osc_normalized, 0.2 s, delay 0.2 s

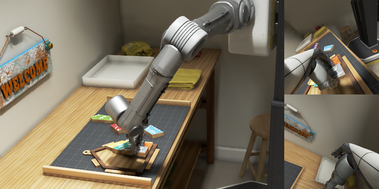R 587 61 500, 0 0 -100, 100 0 0, 104, tips 9 -10 133, 25 112 135, 7 113 135, -11 113 131. L 315 557 52, 0 0 -100, -23 97 0, 36, tips 14 -24 134, 26 -75 136, 7 -76 135, -11 -47 60. Camera -434 1804 890, 46 -80 -40, -88 -47 -6

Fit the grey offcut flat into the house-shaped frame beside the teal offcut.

[0.000, 0.000, 0.000, 0.000, 0.000, 0.000, -1.00, 0.000, 0.000, 0.000, 0.000, 0.000, 0.000, 0.000, 0.000, 0.000, 0.000, 0.000, 0.000, -0.001, -0.001, -0.006, 0.000, 0.000, 0.000, 0.59, -0.003, 0.048, 0.010, 0.002, -0.027, 0.004, 0.002, -0.021, 0.006, 0.000, 0.000, 0.000]
